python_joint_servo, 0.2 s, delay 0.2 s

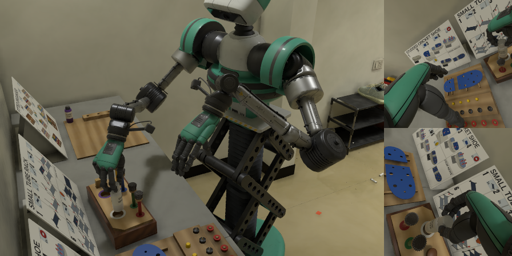R joints 50 11 -45 81 30 -72 14, 586 15 173, 1 0 -100, 87 49 1, 21, tips 17 26 124, 24 60 125, 6 64 125, -10 43 56, -22 42 51. L joints 37 49 -18 128 45 -100 39, 457 230 314, 0 0 -100, -100 0 0, 96, tips 15 12 123, 21 -106 124, 4 -106 125, -13 -107 122, -28 -104 102. Torso joints 308. Base. Camera 995 864 844, -57 -68 -46, -76 65 -1
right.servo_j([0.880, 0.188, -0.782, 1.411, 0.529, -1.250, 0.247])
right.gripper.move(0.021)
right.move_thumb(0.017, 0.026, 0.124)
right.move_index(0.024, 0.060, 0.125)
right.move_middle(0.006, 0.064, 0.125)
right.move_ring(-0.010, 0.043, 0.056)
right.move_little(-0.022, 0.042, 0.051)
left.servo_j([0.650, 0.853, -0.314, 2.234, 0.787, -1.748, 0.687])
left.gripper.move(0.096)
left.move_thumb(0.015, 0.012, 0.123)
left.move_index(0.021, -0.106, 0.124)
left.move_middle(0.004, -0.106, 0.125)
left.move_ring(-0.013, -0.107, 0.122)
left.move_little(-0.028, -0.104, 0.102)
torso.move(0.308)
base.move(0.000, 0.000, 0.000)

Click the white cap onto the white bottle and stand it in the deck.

right.servo_j([0.930, 0.132, -0.806, 1.272, 0.536, -1.273, 0.214])
right.gripper.move(0.006)
right.move_thumb(0.017, 0.043, 0.120)
right.move_index(0.023, 0.054, 0.123)
right.move_middle(0.006, 0.055, 0.121)
right.move_ring(-0.011, 0.043, 0.055)
right.move_little(-0.021, 0.041, 0.052)
left.servo_j([0.650, 0.853, -0.315, 2.235, 0.787, -1.749, 0.688])
